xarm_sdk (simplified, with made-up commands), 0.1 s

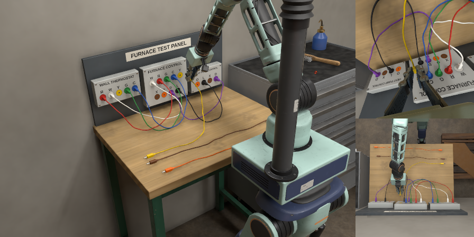R 670 -51 168, 57 -1 -82, 2 100 0, 11. Base. Camera -622 742 785, 77 -42 -48, -51 -86 -6
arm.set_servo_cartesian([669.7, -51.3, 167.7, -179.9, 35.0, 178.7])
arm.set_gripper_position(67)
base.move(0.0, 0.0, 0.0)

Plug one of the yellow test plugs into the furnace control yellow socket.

arm.set_servo_cartesian([680.7, -48.2, 166.7, -179.9, 35.0, 180.7])
arm.set_gripper_position(0)
base.move(0.1, 0.0, 0.0)
